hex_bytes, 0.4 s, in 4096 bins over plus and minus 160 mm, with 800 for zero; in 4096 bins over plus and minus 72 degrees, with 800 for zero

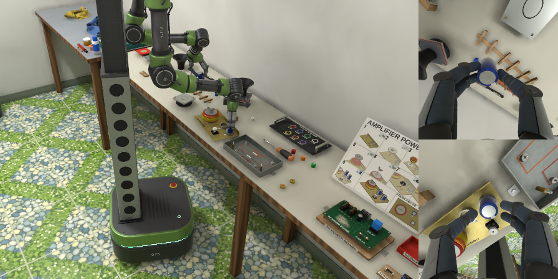R 149 1032 1600, -1 100 -4, -7 -4 -100, 40, tips 0 -28 144, 12 29 146, -12 29 147. L -13 950 1963, 27 96 10, -91 22 36, 26, tips 0 22 145, 12 -21 146, -12 -21 146. Base. Camera 1101, 2 58 82, 100 -4 0

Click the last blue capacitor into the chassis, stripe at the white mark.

878B7D63B834805951A4980080880E80080D801800800800C6151B88B8088AB4C1E8E800800800800800800800800800800800800
